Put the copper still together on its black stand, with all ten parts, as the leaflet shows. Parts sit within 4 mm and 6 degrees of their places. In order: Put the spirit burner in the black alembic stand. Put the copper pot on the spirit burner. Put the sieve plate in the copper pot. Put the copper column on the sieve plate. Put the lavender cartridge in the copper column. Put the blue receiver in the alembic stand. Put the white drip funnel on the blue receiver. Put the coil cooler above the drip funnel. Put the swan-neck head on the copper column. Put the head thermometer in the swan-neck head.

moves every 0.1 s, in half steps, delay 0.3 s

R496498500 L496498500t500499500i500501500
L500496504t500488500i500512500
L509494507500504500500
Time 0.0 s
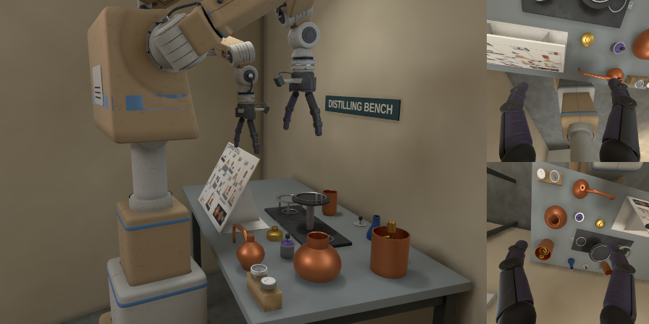C512 R538529503500600500455500589126t500426646i500574647e529441452 L501552566500600500546500411126t500575646i500426647e470461604

L521492512500508500500t500489500i500511500
L534490518500512498500t500493500i500511500
L535490520500512498500t500494500i500511500
L526492517500510500500t500495500i500511500
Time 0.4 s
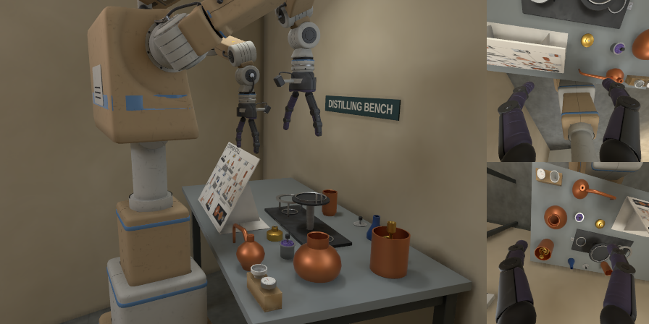C512 R538529503500600500455500589126t500426646i500574647e529441452 L502552567499600500544501410110t500563646i500437647e470460604

L513494511t500494500i500511500
R496496500 Lt500493500i500511500
L496498500500500498500t500492500i500511500
L496498500t500492500i500511500
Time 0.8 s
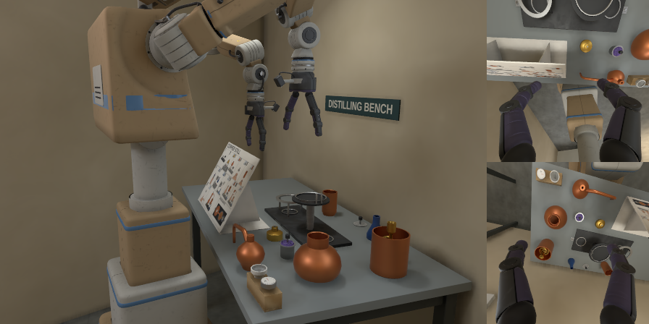C512 R538529503500600500455500589126t500426646i500574647e529441452 L509550570499600500537500407092t500556646i500448647e470460602

Lt500492500i500512500
Lt500492500i500505500
Lt500493500i500505500
L496498500t500489500 B500500498
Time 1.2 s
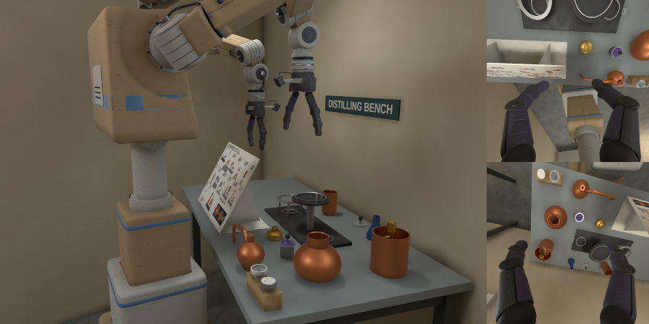C512 R538529503500600500455500589126t500426646i500574647e529441452 L510550571500600500537500407067t500546647i500463647e470459602

Lt500497499i500507498 B501500489
Lt500490497i500518495 B501501473
Lt500496499i500505499 B502502455
Lt500489498i500510498 B503502442
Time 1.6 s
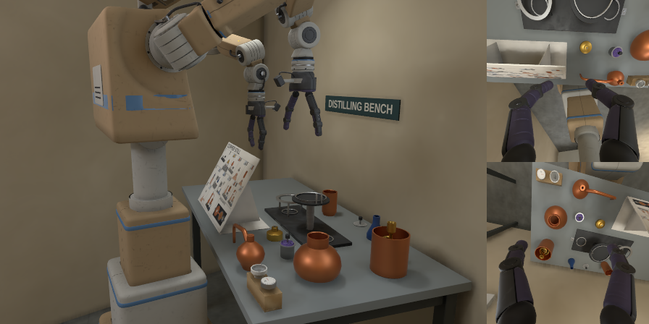C512 R538529503500600500455500589126t500426646i500574647e529441452 L510550570500600500537500407050t500535647i500469647e470459602

Lt500501501i500490502 B504502435
Li500491502 B504502433
B503502438
B503502447
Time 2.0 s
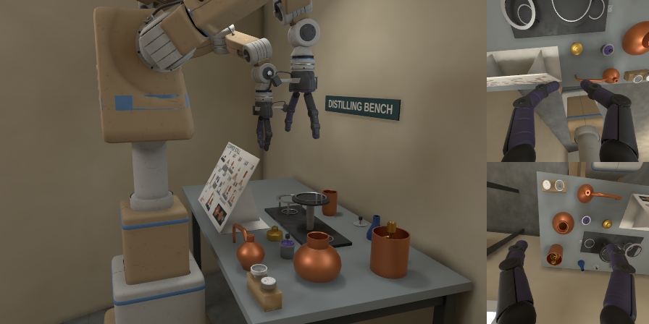C512 R536529492500600500465500594126t500426646i500574647e522441442 L516550562500600500526500403033t500528645i500479645e480459598

B502501462
B501501481
hold
hold
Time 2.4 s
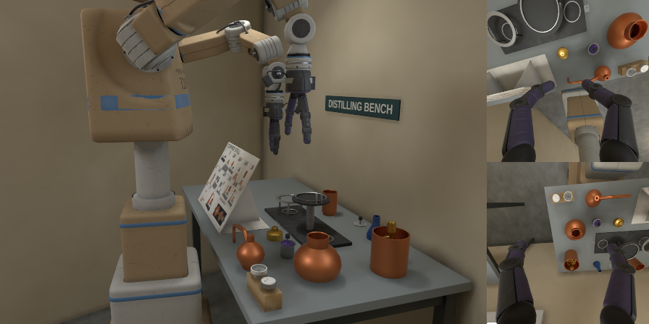C512 R530529473500600500484500599126t500426646i500574647e508441428 L524550546500600500507500400044t500531646i500470646e494459589

hold
hold
hold
R496502502e507518501 L496504502
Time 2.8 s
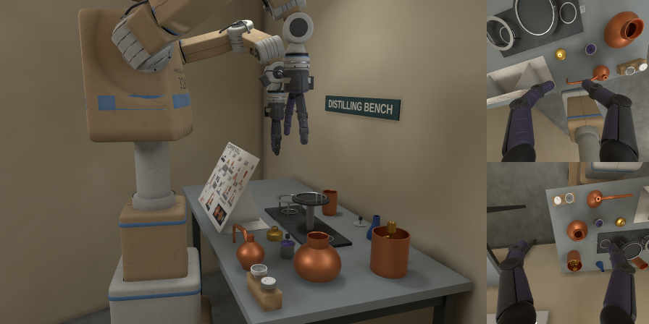C512 R530529472500600500486500599126t500426646i500574647e505441426 L524550545500600500505500400044t500531646i500470647e497459587

R497514504e514544496 L497516504e502522499
R497532504e517568494 L497530504e502540499
R498544501e518580496 L496542502e502552499
R498552501e516584497 L496552502e504558498
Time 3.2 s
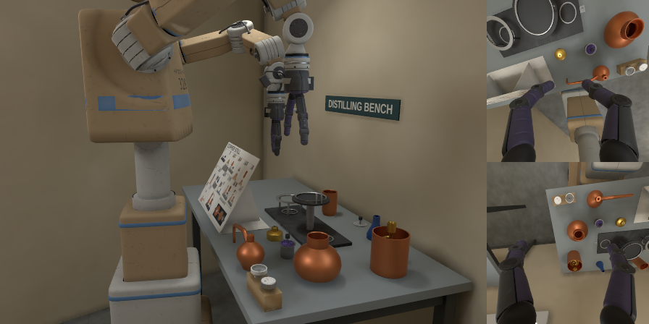C512 R529529471500600500486500599126t500426646i500574647e505442426 L524551544500600500505500400044t500531646i500470647e497460587

R496554502e515576499 L496554502e504558498
R495544503e507556501 L499544503e502550499
R496540502e504548503 L496540502e502548499
R497540504e504546503 L496542502e502548499
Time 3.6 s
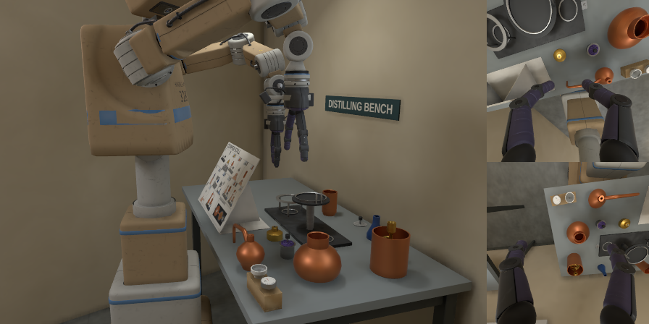C512 R530540471499600500486500599126t500426646i500574647e509458424 L524561545500600500505500400044t500531646i500470647e498470587

R496540502e504544503 L496542502e502548499
R496538502e504542503 L497538504e502546499
R496536502e504542503 L496536502e502544499
R496538502e504542503 L496538502e502544499
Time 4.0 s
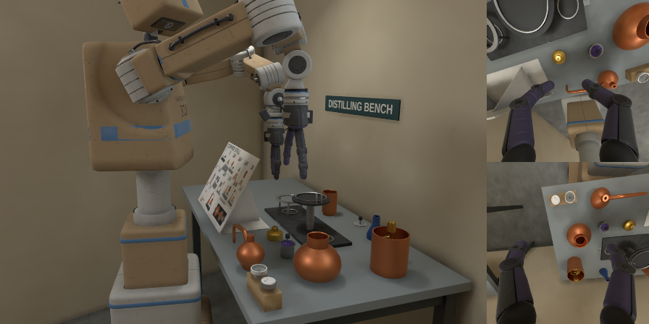C512 R530549472500600500486500599126t500426646i500574647e510469424 L524571545500600500505500400044t500531646i500470647e498480587

R498530501e501536502 L498532501e502540499
R498518501e499528503 L499518503e500532500
hold
hold
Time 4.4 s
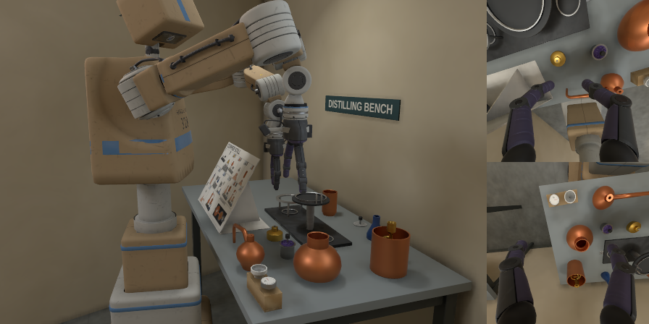C512 R530558471500600500486500599126t500426646i500574647e510477424 L524579545500600500505500400044t500531646i500470647e498489588

hold
hold
L496500502
L497504504
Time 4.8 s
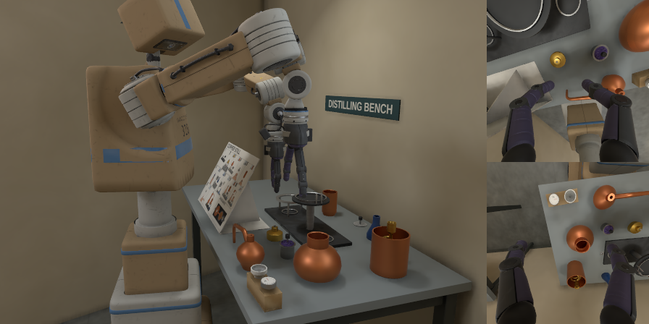C512 R530559471500600500486500599126t500426646i500574647e509481424 L525580545500600500505500400044t500531646i500470647e498492588

L497514508500502500500
L498532519500508500500e503514507
L498556529500516500500
L501574535499520498500
L500586538499522498500
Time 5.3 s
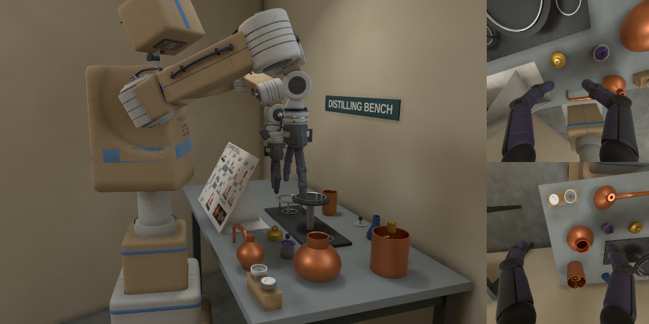C512 R530559471500600500486500599126t500426646i500574647e510481424 L524582545500600500505500400044t500531646i500470647e499493588

L499580531500520500500
L497566517500514500500
L498548505499508498500
L498528501
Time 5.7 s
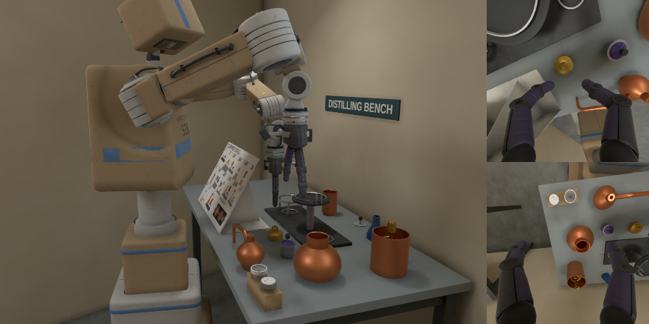C512 R530559471500600500486500599126t500426646i500574647e510481424 L525596551500600500492500400044t500531646i500470647e500501592

L498514501
L496508502
L496504502
L498502501
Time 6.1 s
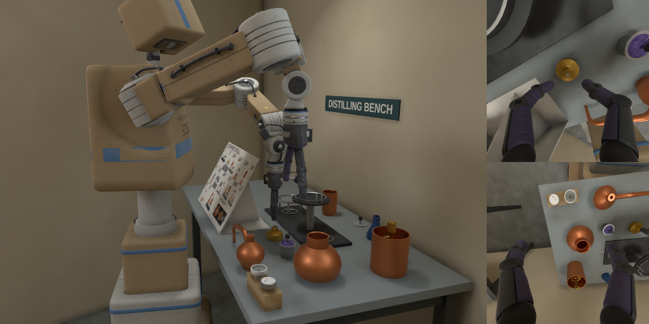C512 R530559471500600500486500599126t500426646i500574647e510481424 L525608553500600500485500401044t500531646i500470647e500508592

hold
hold
hold
hold
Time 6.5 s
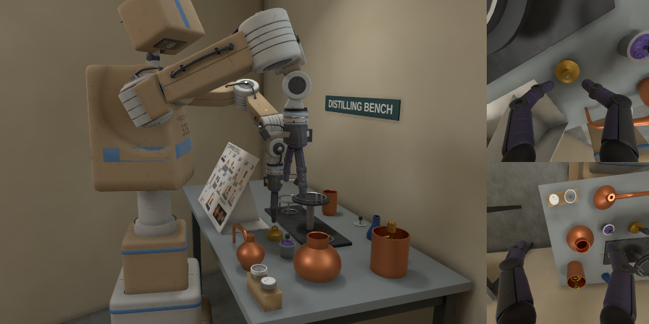C512 R530559471500600500486500599126t500426646i500574647e510481424 L525609553500600500485500401044t500531646i500470647e500509591

hold
L495496504
L495494504
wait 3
L498510501t500496500i500505500
